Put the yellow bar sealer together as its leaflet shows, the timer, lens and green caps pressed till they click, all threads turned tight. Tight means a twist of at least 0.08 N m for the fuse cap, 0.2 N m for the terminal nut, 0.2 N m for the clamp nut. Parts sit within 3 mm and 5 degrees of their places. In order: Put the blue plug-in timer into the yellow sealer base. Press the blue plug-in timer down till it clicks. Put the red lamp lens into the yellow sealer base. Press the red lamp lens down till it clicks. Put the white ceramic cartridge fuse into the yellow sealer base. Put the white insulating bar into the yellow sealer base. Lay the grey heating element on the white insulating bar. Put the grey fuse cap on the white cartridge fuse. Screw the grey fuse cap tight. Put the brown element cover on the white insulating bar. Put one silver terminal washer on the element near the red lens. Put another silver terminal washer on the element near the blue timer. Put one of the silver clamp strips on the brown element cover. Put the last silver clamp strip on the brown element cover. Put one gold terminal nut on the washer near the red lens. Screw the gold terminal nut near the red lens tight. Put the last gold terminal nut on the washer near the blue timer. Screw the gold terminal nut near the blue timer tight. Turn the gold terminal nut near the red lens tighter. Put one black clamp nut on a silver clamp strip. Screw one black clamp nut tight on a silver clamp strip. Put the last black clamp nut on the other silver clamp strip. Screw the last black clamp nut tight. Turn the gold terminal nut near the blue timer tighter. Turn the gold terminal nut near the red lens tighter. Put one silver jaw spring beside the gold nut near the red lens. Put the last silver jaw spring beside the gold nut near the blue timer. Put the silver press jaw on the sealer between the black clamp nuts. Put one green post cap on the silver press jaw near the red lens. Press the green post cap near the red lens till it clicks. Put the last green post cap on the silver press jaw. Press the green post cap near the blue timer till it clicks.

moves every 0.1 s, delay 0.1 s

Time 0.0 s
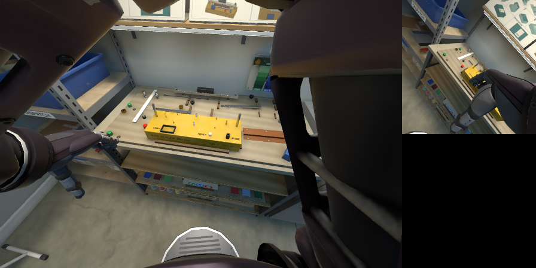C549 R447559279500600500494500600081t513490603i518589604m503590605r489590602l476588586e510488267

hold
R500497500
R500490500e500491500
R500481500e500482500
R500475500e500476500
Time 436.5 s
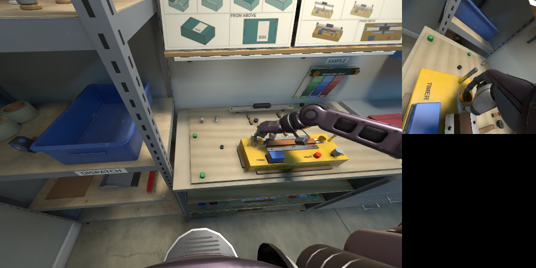C549 R563608332501600500414500552010t511525605i515556605m505537558r492534552l482535547e611548263

Rt504499500i498501500
Rt502496500i499504500
Ri500504500
R499500499t495497500i504503500
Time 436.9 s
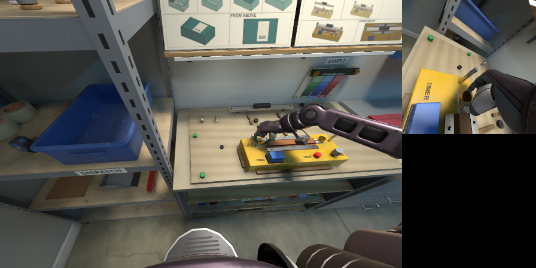C549 R563608332501600500414500552014t514522605i513560606m505537558r492534552l482535547e611548264

Rt489501500i510499500
Rt485505500i514495500
Rt487507500i512493500
Rt495509499i505492499
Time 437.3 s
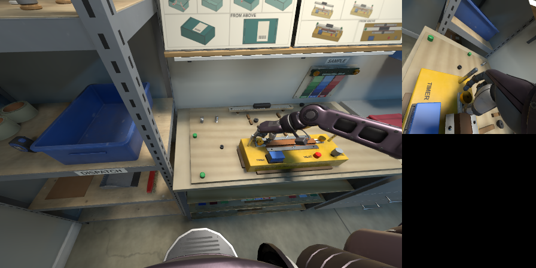C549 R563608332501600500414500552010t500524605i526557606m505537558r492534552l482535547e611549264

Rt504511499i497490498
Rt510513499i493488497
Rt511508500
Rt510507499i495492498
Rt511507498i495492497
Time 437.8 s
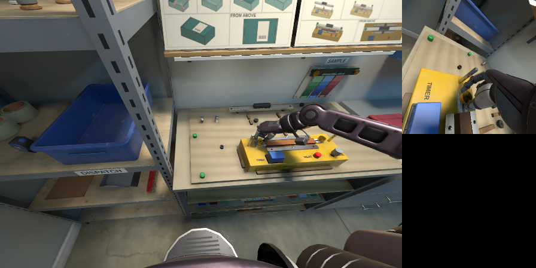C549 R563608332501600500415500552002t501530605i525552605m505537558r492534552l482535547e611549263

Ri494492497
Rt511508497i493492496
Rt511509497
Rt512510496i494490496
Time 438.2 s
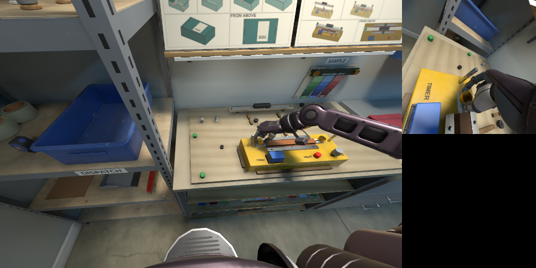C549 R563608332501600500414500552007t505527605i520554605m505537558r492534552l482535547e611549264

Ri495489497
Rt509512496
Rt504500500i496500500
Rt502497500i498503500
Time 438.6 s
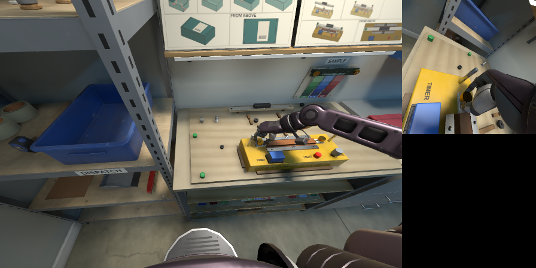C549 R563608332501600500414500552010t513525605i513557606m505537558r492534552l482535547e611549263

Rt501495500i499504500
Rt498497500i503503500
Rt492499500i509501500
Rt486504500i513497500
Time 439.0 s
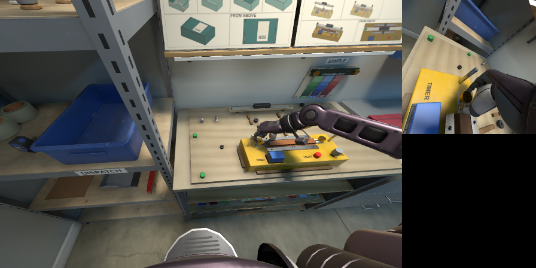C549 R563608332501600500414500552016t513521605i514561606m505537558r492534552l482535547e611549263

Rt485507500i513493500
Rt492508499i508492499
Rt501510499i500490498
Rt508512499i494489497
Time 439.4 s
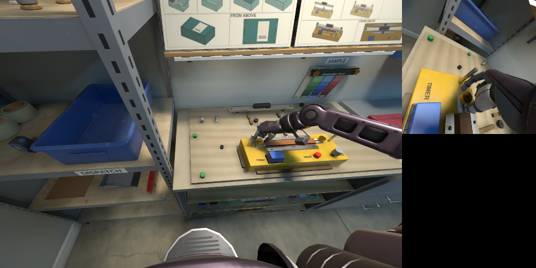C549 R563608332501600500414500552006t498528605i528554605m505537558r492534552l482535547e611549263

Rt510511499i493489497
Rt510507500i494492498
Rt510507499
Rt511507498i495492497
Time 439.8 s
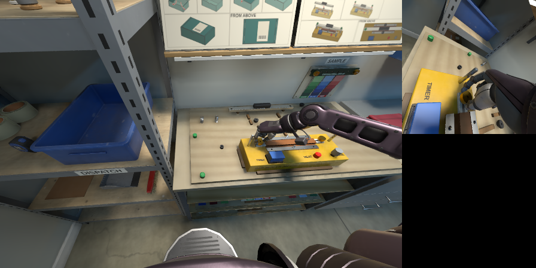C549 R563608332501600500414500552002t501530605i524552605m505537558r492534552l482535547e611549264

Rt511508498i494492497
Rt512509497i494492496
Rt512510496i493491496
Rt511511496i494490496
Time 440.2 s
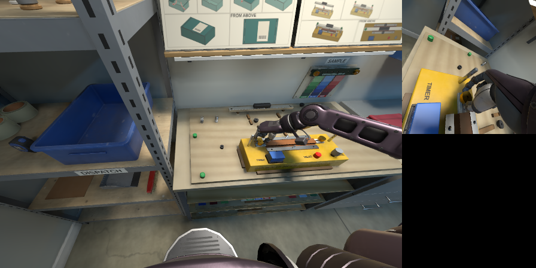C549 R563608332501600500414500552007t506527605i520555605m505537558r492534552l482535547e611549264

Rt510512496i495489497
hold
Rt503498500i498502500
Rt502495500i499504500
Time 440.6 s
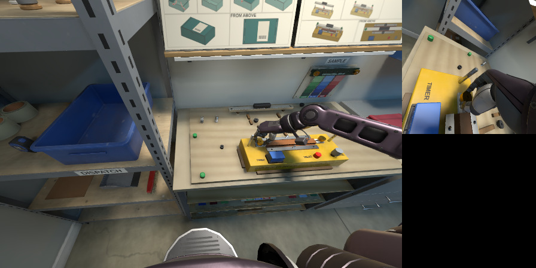C549 R563608332501600500414500552010t513525605i512557605m505537558r492534552l482535547e611549264

Rt500495500i501504500
Rt494498500i506502500
Rt488502500i512498500
Rt485506500i514494500
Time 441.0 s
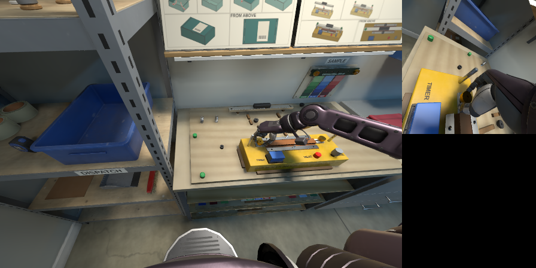C549 R563608332501600500414500552016t511521605i516561606m505537558r492534552l482535547e611549264

Rt489508500i510493500
Rt497509499i503492499
Rt505512499i496489498
Rt510512498i493488497
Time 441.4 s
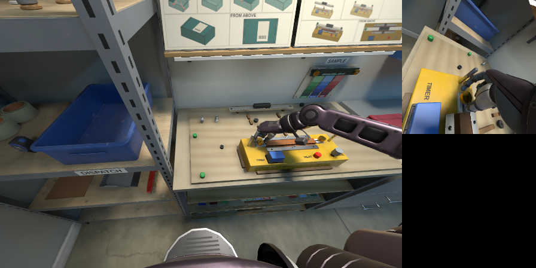C549 R563608332501600500414500552004t499529605i527553605m505537558r492534552l482535547e611549263

Rt510507500i494491498
Rt510507499
Rt511507499i495492497
Rt511508498i494492497
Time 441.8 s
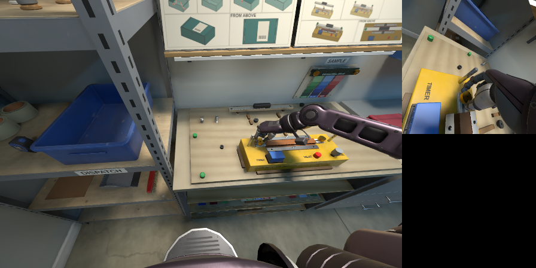C549 R563608332501600500414500552003t502529605i524552606m505537558r492534552l482535547e611549263

Rt511509497i493492496
Rt512509496
Ri494490496
Rt510512496
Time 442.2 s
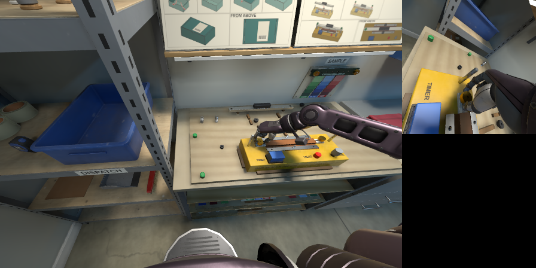C549 R563608332501600500414500552008t507526605i518556606m505537558r492534552l482535547e611549264

Rt509512496
Rt504500500i497501500
Rt502497500i498504500
Rt501496500i499504500
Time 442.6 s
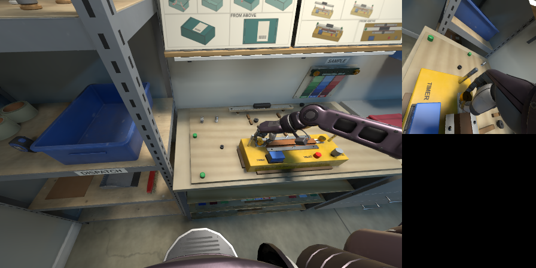C549 R563608332501600500414500552011t514524605i513558606m505537558r492534552l482535547e611549263

Rt496497500i503503500
Rt490500500i509500500
Rt485504500i513496500
Rt486507500i513493500
